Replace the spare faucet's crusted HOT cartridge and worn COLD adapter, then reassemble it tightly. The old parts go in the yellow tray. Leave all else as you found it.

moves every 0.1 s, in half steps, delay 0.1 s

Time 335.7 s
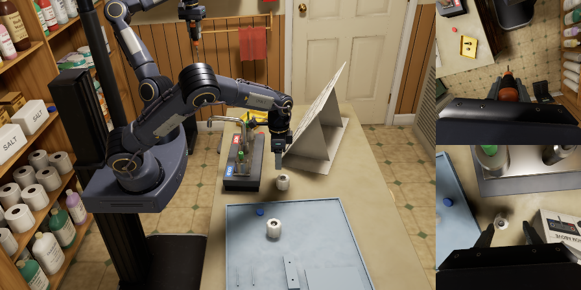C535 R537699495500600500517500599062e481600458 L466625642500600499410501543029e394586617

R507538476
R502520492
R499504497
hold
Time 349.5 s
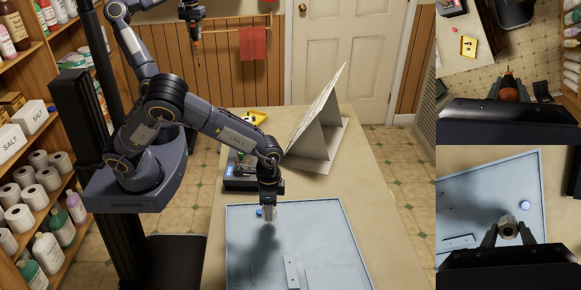C535 R520698449500600500517500599045e460588438 L466625642500600499410501543029e394586617

R469438594
R469442594
R467444597e477474526
R470448596
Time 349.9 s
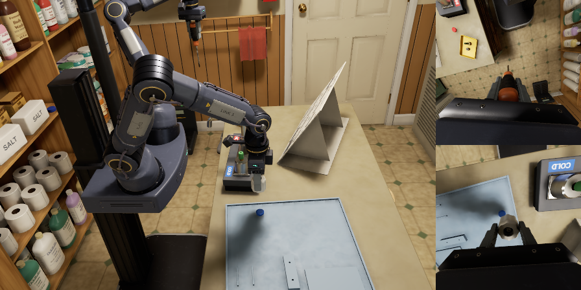C535 R514685469500600500517500599045e454581445 L466625642500600499410501543029e394586617

R469452598
R467456601
R467468597
R470482587
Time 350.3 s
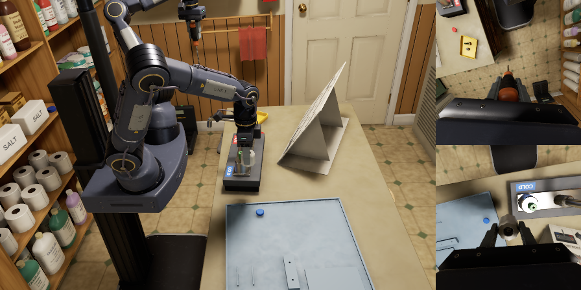C535 R507676489500600500517500599045e452578451 L466625642500600499410501543029e394586617

R480504560
R488520532
R495518509
R497506501
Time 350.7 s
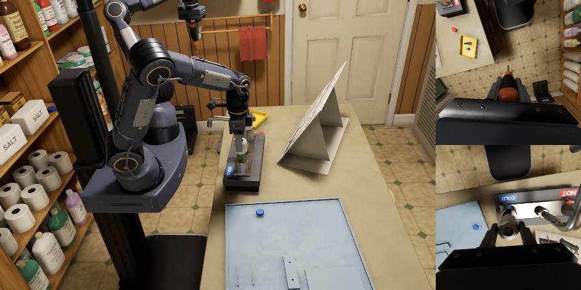C535 R504677500499600500517500599045e455578455 L466625642500600499410501543029e394586617

hold
R498498499
hold
R498502499
R498504499
R498508499
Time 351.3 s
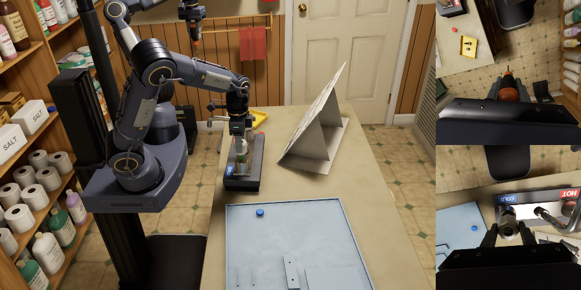C535 R504678501499600500517500599045e455579455 L466625642500600499410501543029e394586617

R498508499
R498510499
R499510497
R498510496
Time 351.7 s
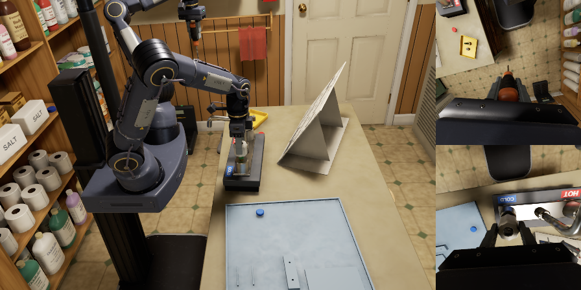C535 R504680501499600500517500599045e456579455 L466625642500600499410501543029e394586617

R497510498
R498510499
R498510499
R498510499
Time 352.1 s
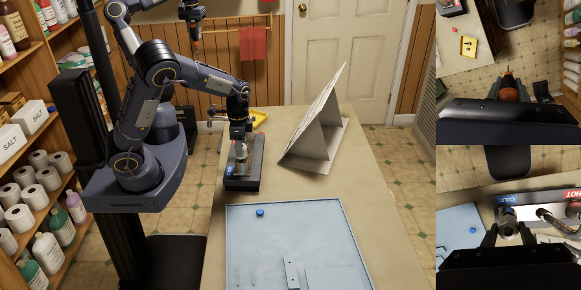C535 R504682501499600500517500599045e457580456 L466625642500600499410501543029e394586617

R498510499
R498510499
R498510499
R498510499
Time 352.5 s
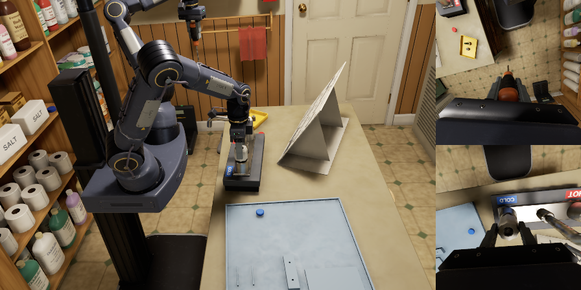C535 R504685501499600500517500599045e459580456 L466625642500600499410501543029e394586617

R497510498
R497512498
R497516498
R498498499
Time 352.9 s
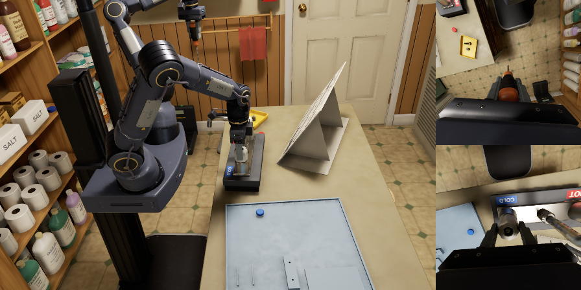C535 R504685501500600500517500599045e459580457 L466625642500600499410501543029e394586617

hold
R499500497
hold
hold
hold
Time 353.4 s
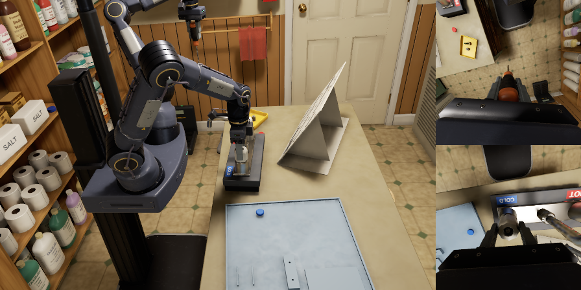C535 R504685501499600500517500599045e459580456 L466625642500600499410501543029e394586617

R497500498500500500513
hold
hold
hold
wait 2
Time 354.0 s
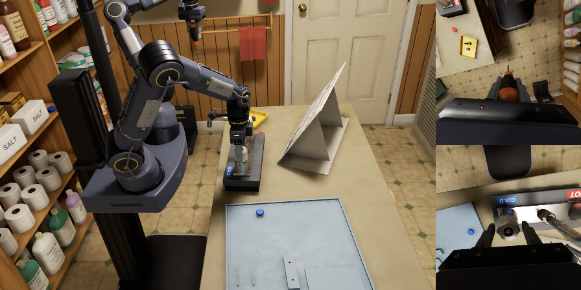C535 R504685501499600500517500599058e459580456 L466625642500600499410501543029e394586617

R498484499 L504500486500498500500
R498460499 L515502464500492500500
R498438492504506498500 L527504437500486500500
R495428481508516498500 L538506413500482500500
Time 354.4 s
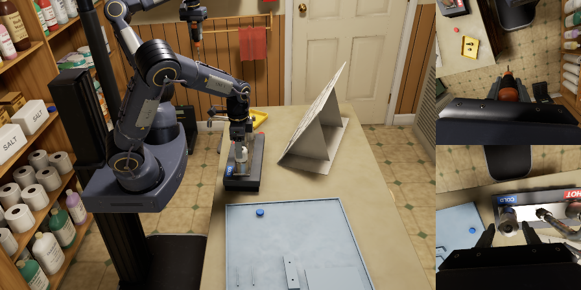C535 R504679500500600501518499598058e455578455 L469626636500600499408500539029e395585616

R492426463518534501500 L546508401500480500500
R489428442528554503500 L548508398500478500500e533482492
R486432426536568506500 L548506398500478500500
R484438422539572509500 L548504398499478497500
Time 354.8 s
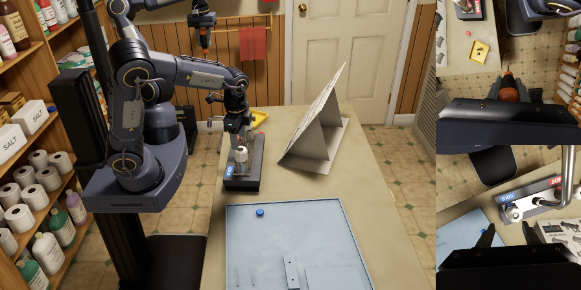C535 R502664490501598518550484585058e438574446 L479628616500600500403500525029e402581613

R486444423540572515500 L548506398499478497500
R486450423541570520500 L548506398498478499500
R486454423541568525500 L548506401500478500500
R486458423541566529500 L548506401500478500500
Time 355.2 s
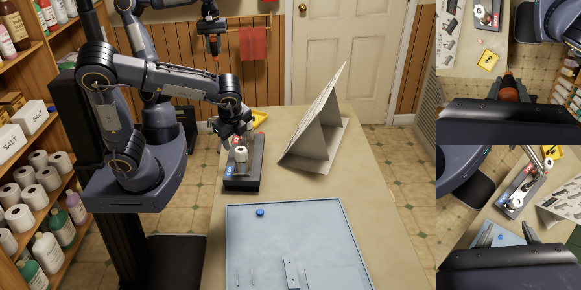C535 R499654474505589544586474543058e424573442 L489630595500600500400500509029e413576610

R486464423542562535500 L548508401498478499500
R487472424540558538500 L547508402498478499500
R488486434535548535500 L547510402500478500500
R491502453527534525500 L547512402501478498500
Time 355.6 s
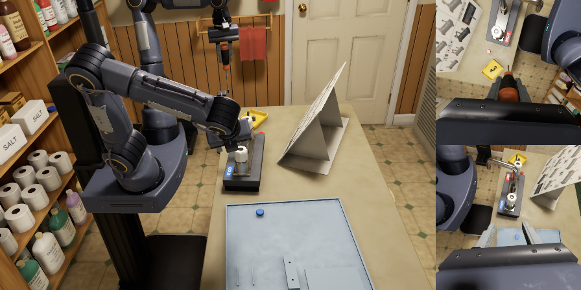C535 R497648459507576565600492499058e424574440 L500632575499600500400499493029e427572603

R493512473516518517500 L547516400499478497500
R495508490508506507500 L546520404498478499500
L541528413498480499500
L531538433500484500500
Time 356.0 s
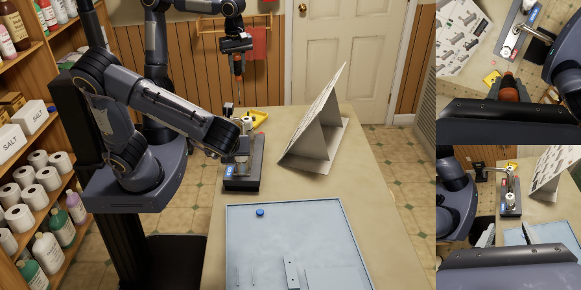C535 R497649455507570571599500490058e426575439 L510636555499600500403500478029e442571594

R498498503498500499500 L519540458498490499500
L509538482
L501528498
hold
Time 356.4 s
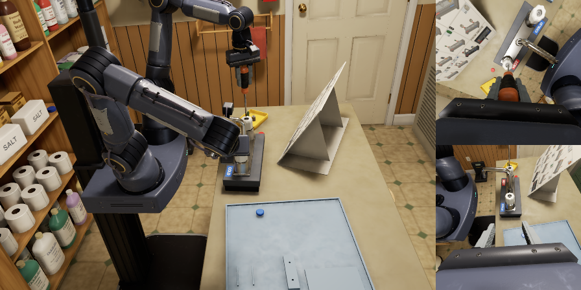C535 R497649455507571570599500490058e426574439 L513644550500600500404500473029e447571590

L498502503
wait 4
R498500503 L497498505
hold
hold
